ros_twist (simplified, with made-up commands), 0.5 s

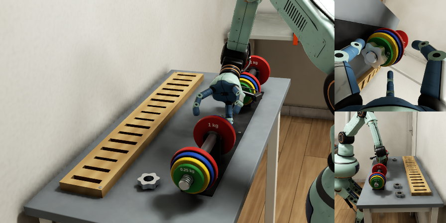R 305 -110 109, -7 92 -40, 15 40 90, 111, tips 0 -69 146, 53 30 147, -53 31 147. Base. Camera 1 927 635, 36 -83 -42, -93 -37 -6

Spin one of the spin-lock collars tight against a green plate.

twist: {linear: {x: 0.012, y: 0.003, z: 0.100}, angular: {x: 0.00, y: 0.00, z: 0.00}}
gripper: {position: 0.104}
thumb: {thumb_x: 0.000, thumb_y: 0.017, thumb_z: 0.001}
index: {index_x: 0.000, index_y: 0.000, index_z: 0.000}
middle: {middle_x: 0.000, middle_y: 0.000, middle_z: 0.000}
cmd_vel: {linear: {x: -0.001, y: 0.000}, angular: {z: -0.001}}
